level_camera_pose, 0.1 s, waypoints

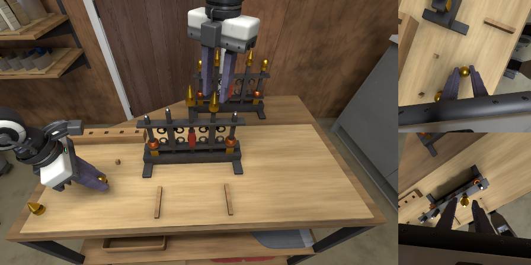R 39 255 381, -2 100 0, 79 1 -61, 38. L -274 466 259, 23 96 15, 54 0 -84, 26. Base. Head -3 46. Camera 531, 0 72 70, 100 0 0
R510564345498600500579501439038 L432616315523596515554500416026 B500500500 E500500

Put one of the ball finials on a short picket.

R512555345499600500580501440038 L434605312523596515554500416000 E501500
